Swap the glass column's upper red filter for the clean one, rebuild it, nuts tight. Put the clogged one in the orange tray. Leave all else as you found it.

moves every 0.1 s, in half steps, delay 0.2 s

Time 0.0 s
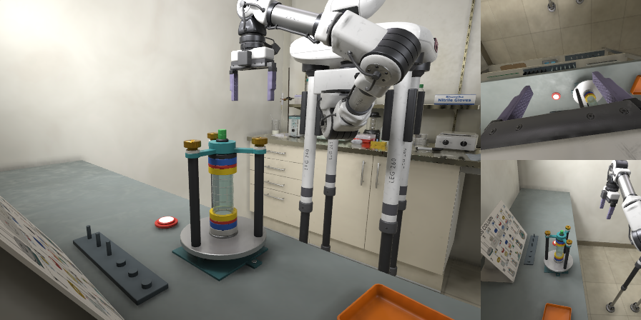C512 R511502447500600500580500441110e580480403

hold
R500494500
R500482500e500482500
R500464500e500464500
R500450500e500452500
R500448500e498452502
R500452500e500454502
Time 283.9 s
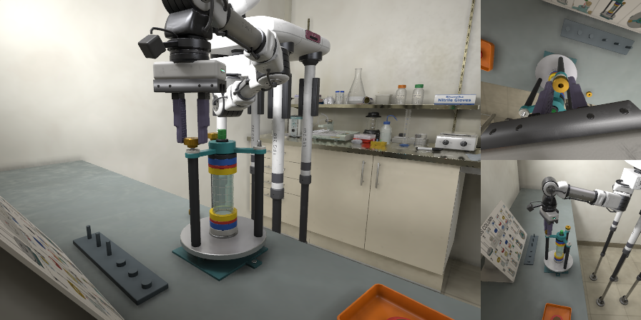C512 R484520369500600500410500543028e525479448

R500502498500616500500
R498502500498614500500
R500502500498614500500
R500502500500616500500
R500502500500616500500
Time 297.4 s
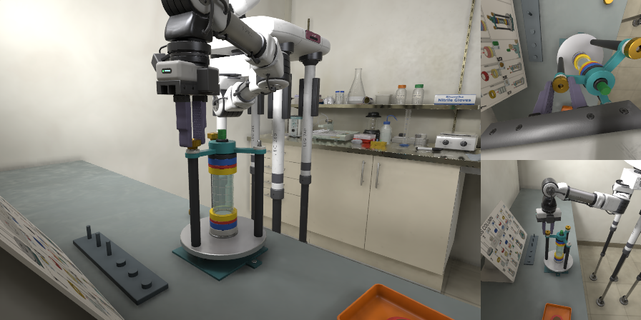C512 R484521369500600500564500577027e525482447

R500500500500626500500
R500500500500618500500
R500500500500576500500
hold
hold
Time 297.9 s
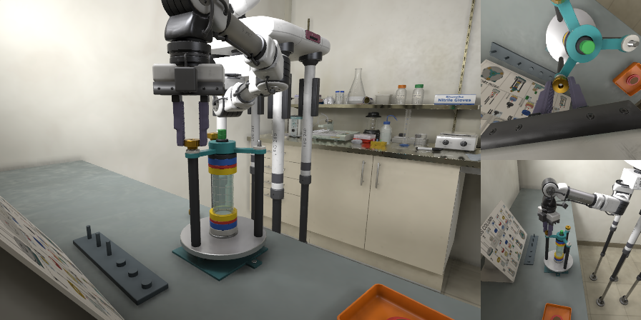C512 R484522369500600500599500490027e525484447

hold
R500500500500500500510
R500500500500490500509
R500500500500448500500
R500500500500404500500
R500500500500382500500
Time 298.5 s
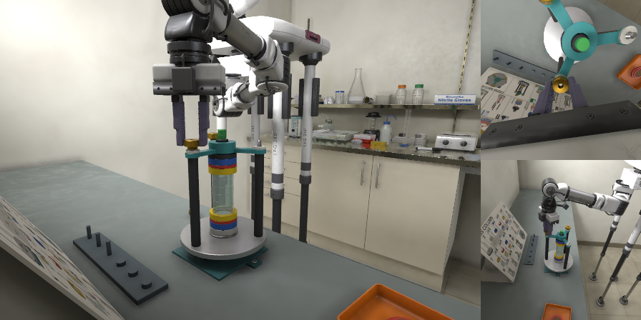C512 R484522369500600500600500502037e525483447

R500500502500376500500
R500500502502376502500
R500500500502376502500
R500500498500374500500
R500500500500374500500
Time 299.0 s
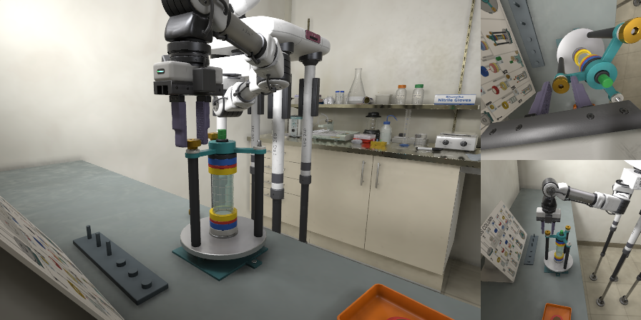C512 R484522369500600500545500589036e525482447

R500498500500376500500
R500500500502376500500
R500500500502376500500e500498502
R500500500500376502500
R500500500500376500500
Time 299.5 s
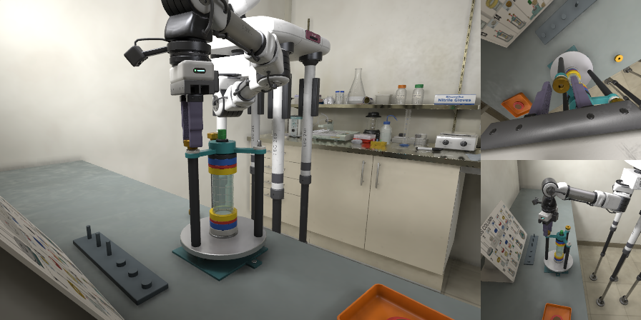C512 R484522369500600500439500579036e525480448

R500500500500374500500
R498500500500374500500
R500500500500376500500
R500500500502376502500
R500500500502376502500
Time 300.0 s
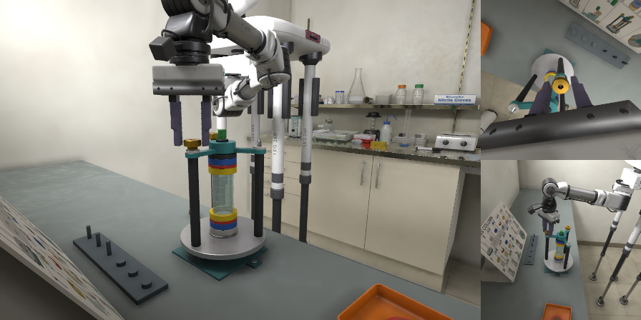C512 R484522369500600500402500480036e525478448

R500500500502376500500
R500500500500376500500
R500500500500374500500
R500500500502374500500
R500500500502376500500e496494500
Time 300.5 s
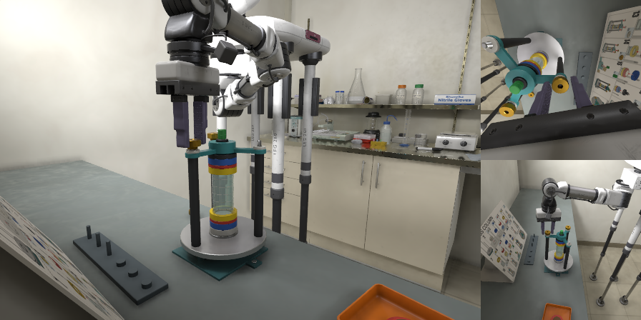C512 R484522369500600499475499403036e525475449

R500500500500384500483
R500500500500424500500
hold
hold
hold
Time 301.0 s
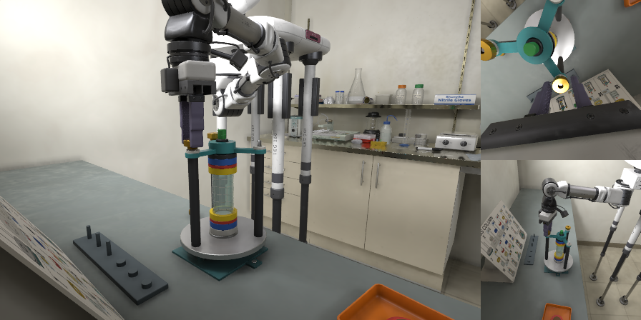C512 R484521369500600500550500414036e524473450

R500500500500500500500
R500500500500508500500
R500500500500550500500
R500500500500596500500
R500500500500620500500
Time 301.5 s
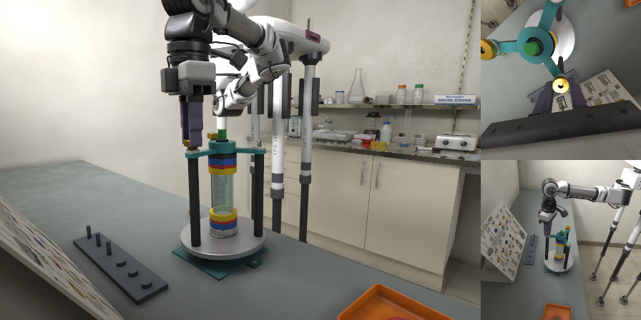C512 R484521369500600500538500408028e524474449

R500500500498624500500
R500500500498624500500
R500500500498624500500
R500500498498626500500
R500500498498626500500
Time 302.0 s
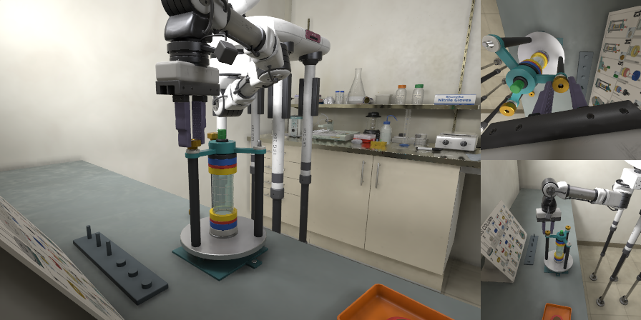C512 R484522369500600501436501423028e525477449

R500500498498624502500
R500500498498624502500
R500500498498626502500
R500500498498626502500
R500500498498624502500
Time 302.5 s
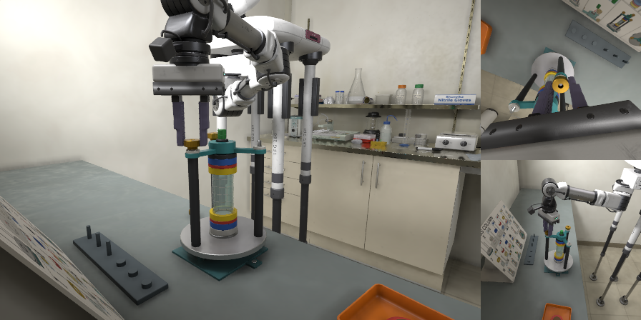C512 R484522370501600501403501525028e525479448

R498500498498624502500
R498500498498626502500
R498500498498626502500
R498500498498626500500
R498500500498626500500
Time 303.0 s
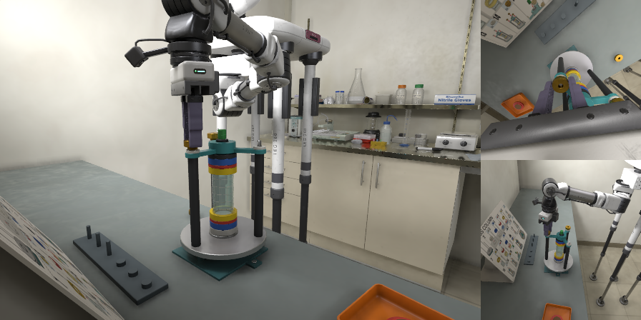C512 R485522369500600500480500598028e525481448

R498500500498624500500
R498500500498624500500
R500500500498626500500
R500500500498626502500
R500500500500626502500
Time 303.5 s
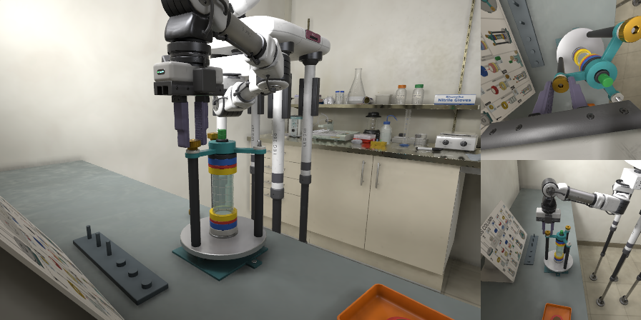C512 R484522369501600500579499561028e525483447

R500500500500616500500
R500500500500576500500
hold
hold
hold
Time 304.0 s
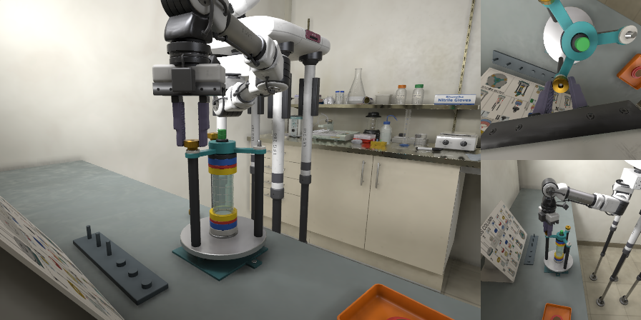C512 R484522369500600500599500487028e525484447

R500500500500498502510
R500500500500490502508
R500500500500452500500
R500500500500410500500
R500500502500386500500
R500500502500380502500
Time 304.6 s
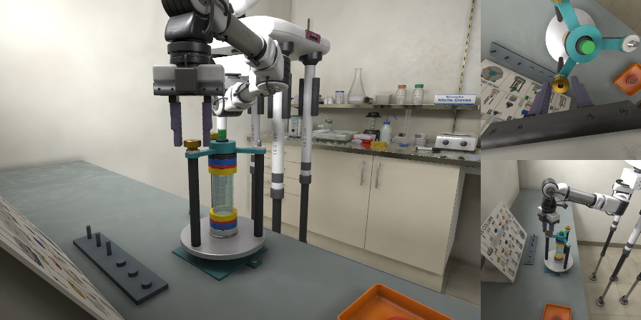C512 R484522369500600500598500520036e525483447

R500500500500380502500
R500500500502380502500
R500500500502380500500
R500500500502382500500
R500500500500382500500
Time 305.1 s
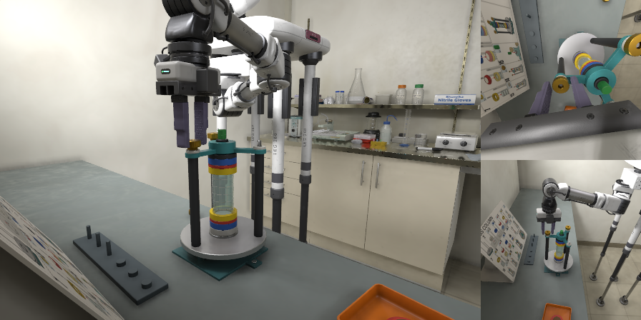C512 R484522369500600500529500596036e526482447

R500500500500380500500
R500500500500380500500e500500500
R500500500502382500500
R500502500502382502500
R500500500500380500500
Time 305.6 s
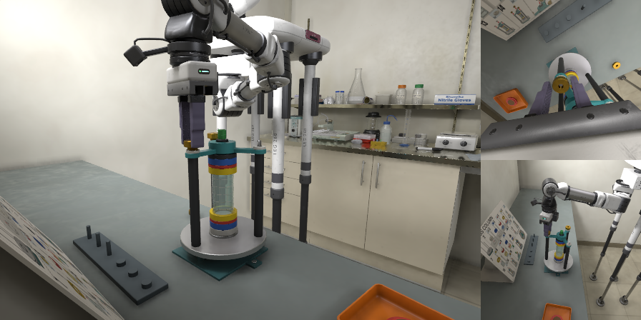C512 R484522369500600500431500572036e525481448

R500500500500380500500
R498498500500380500500
R500500500500380500500
R500500500500382500500
R500500500502382502500
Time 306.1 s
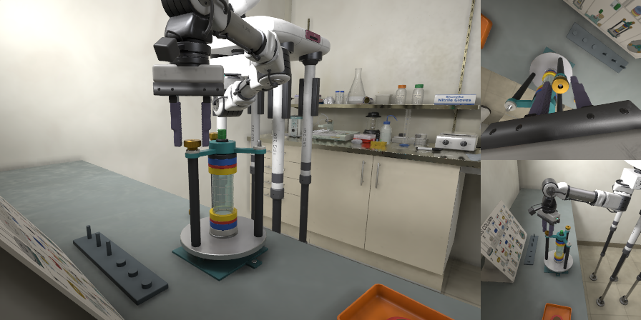C512 R484522369500600500404500474036e525478448

R500500500502380502500
R500500500502380500500
R500500500500382500500
R500500500500382500500
R500500500502388500464
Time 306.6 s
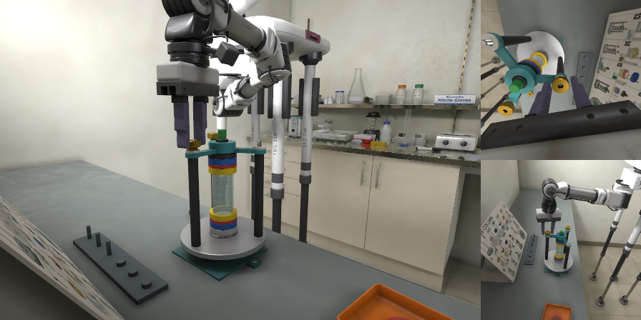C512 R484522369500600500476500403036e525476449

R500500500502428500500
R500500500500472500500
hold
hold
hold
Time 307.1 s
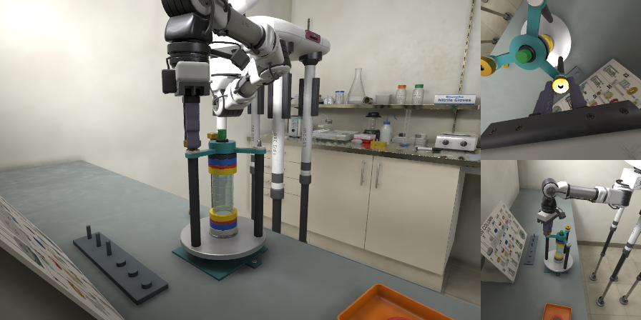C512 R484522369500600500529500404026e525474449

R500500500500508500500
R500500500500548500500
R500500500500592500500
R500500500498616500500
R500500500498620500500
R500500500498622500500
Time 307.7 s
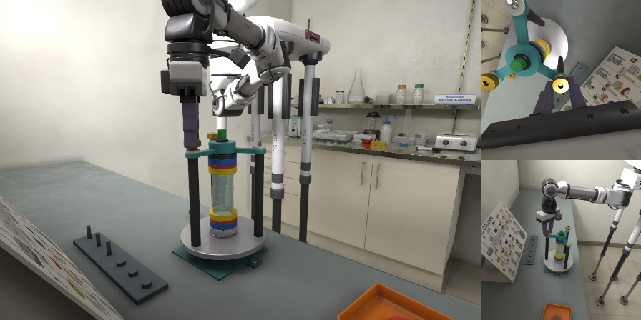C512 R484522369500600500486500401026e525476449

R500500498498622500500
R500500498498622500500
R500500498496620500500
R500500498496620502500
R500500498498622502500
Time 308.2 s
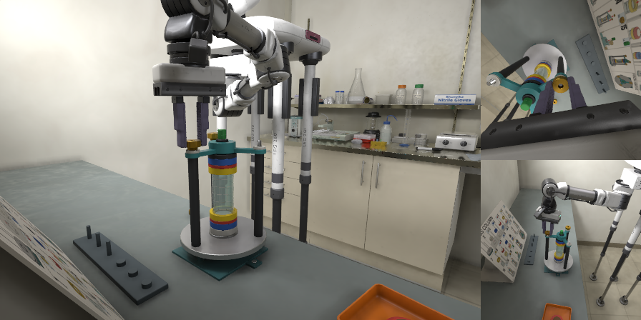C512 R484522370500600501406501466026e525478448

R500500498498622502500
R500500498498622502500
R498500498498622502500
R498500498498618502500
R498500498498598502500
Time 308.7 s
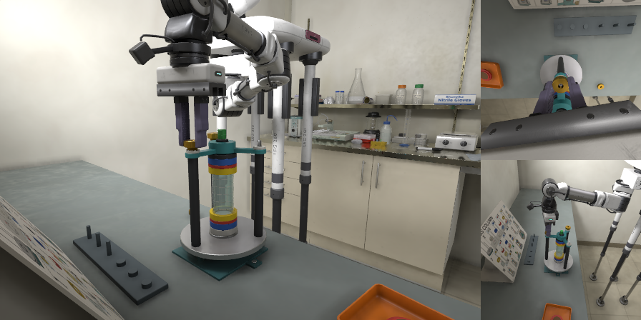C512 R485522370501600500426500568026e525480448

R498500498498578502500
R498500498498568502500
R498500500498566502500
R498500500500566502500
R498500500500564502500
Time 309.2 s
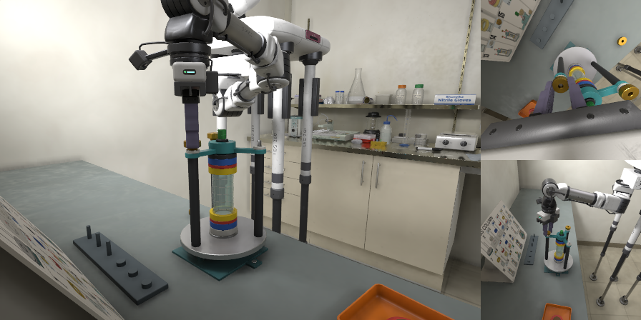C512 R485522369501600500495500600026e525482447

R498500500500564502500
R498500500500566502500
R498500500500566502500
R498500500498564502500
R500500500500488500500
